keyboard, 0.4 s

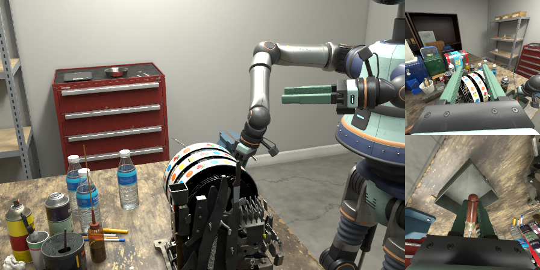R 89 615 1208, -32 95 6, -53 -12 -84, 22. L 181 242 871, -96 8 28, 28 -3 96, 48. Camera 1540, -1 35 94, 100 2 0

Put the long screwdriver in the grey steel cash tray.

R> d8 f33 w4 x22
